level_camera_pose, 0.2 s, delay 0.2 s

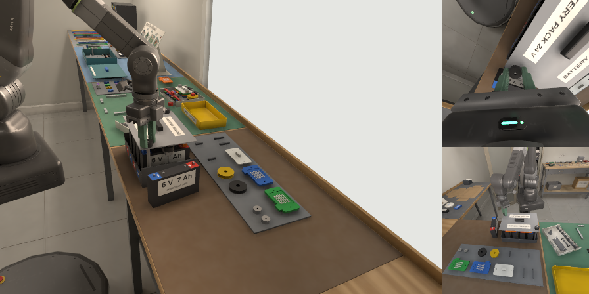R -177 431 797, 1 100 0, 44 0 90, 27. Base. Camera 1433, 4 48 88, 100 -8 0
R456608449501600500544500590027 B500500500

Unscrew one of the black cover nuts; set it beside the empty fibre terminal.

R456607449500600500450500586000
